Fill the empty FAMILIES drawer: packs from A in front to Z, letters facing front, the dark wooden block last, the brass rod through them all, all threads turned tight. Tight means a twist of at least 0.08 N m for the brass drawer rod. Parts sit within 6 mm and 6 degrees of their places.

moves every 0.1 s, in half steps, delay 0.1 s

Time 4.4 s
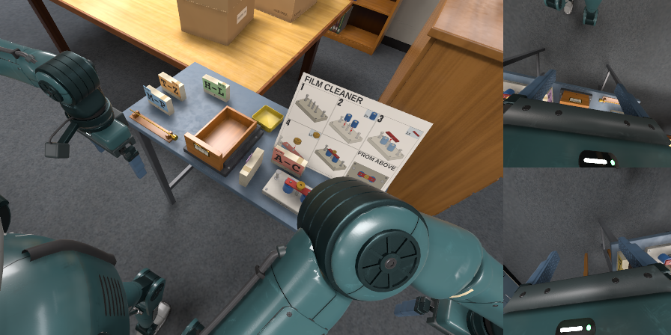C557 R589635248500600501416499554110e522551266 L432619328500600500415500553110e362574354

hold
B501501499
B504504497
B507509494
B511514491
B515519489
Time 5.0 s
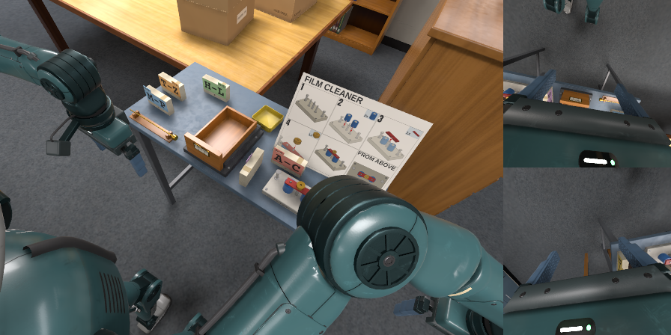C557 R589636249500600501417499555110e522551267 L432619329500600500416500554110e362574357

B518522486
B521526484
B524529482
B526532480
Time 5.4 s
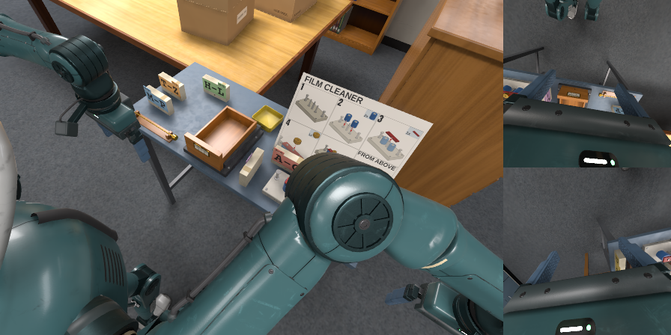C557 R585635254500600501419499558110e519551274 L432619340500600500418500557110e364574370

B528534478
B530535477
B531537476
B532538476
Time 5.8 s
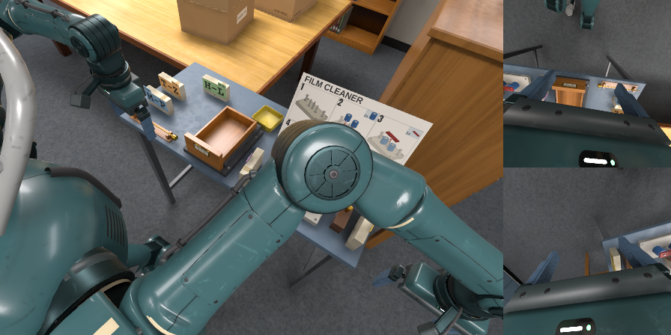C557 R580635261500600501423500563110e516551286 L433619357500600500422500562110e367574391

B532538476
B531537476
B530536476
B529534477
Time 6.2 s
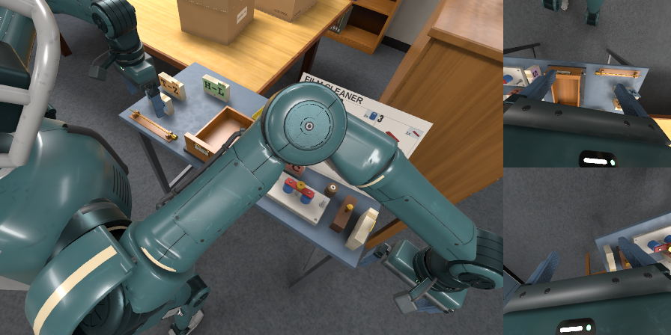C557 R575635270500600501427500569110e513551299 L435619376500600500426500568110e372574415

B527533479
B525530481
B523528482
B520524484
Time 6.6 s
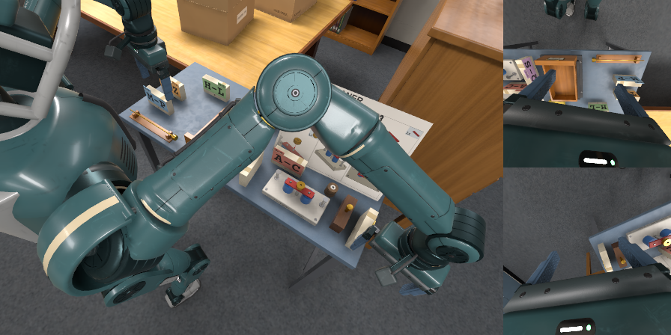C557 R572635278500600501432500573110e511551311 L439619393500600500431500572110e377574435

B516520487
B513516490
B509512493
B506507496
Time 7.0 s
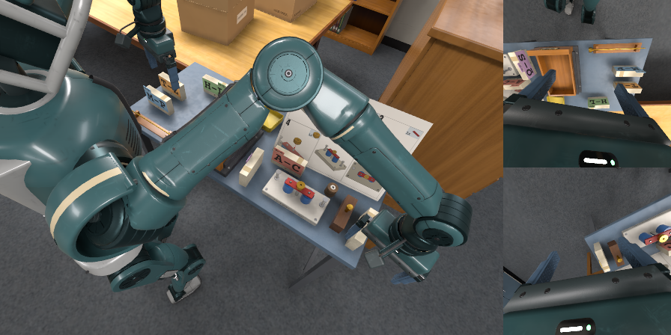C557 R570635283500600501435500576110e510551318 L441619403500600500434500575110e382574448

hold
hold
hold
hold
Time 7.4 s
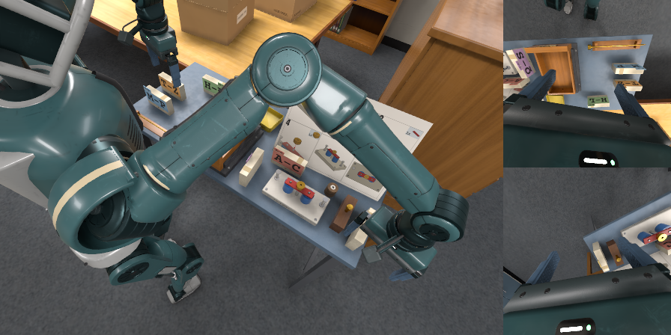C557 R569635284500600501435500576110e510551320 L442619405500600500434500575110e383574450

hold
hold
hold
hold
R500500498
